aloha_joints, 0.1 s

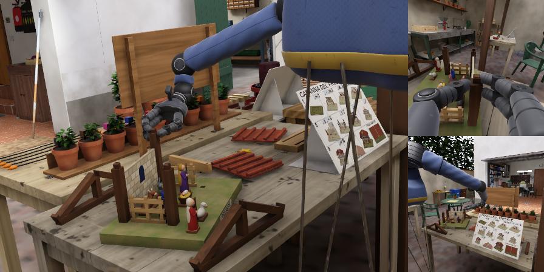R joints 65 22 -90 53 -67 60 90, 787 13 200, -44 85 -29, 88 47 3, 15, tips 0 -20 176, 15 15 177, -15 20 178. Torso joints 912. Base. Camera -355 817 554, 73 -64 -26, -67 -73 -9
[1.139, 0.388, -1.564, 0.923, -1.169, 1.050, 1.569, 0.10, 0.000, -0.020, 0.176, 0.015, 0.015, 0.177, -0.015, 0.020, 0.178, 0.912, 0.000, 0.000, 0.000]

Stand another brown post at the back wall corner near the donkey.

[1.135, 0.391, -1.559, 0.929, -1.168, 1.044, 1.572, 0.00, 0.000, -0.001, 0.168, 0.015, -0.001, 0.171, -0.015, 0.003, 0.171, 0.912, 0.000, 0.000, 0.000]
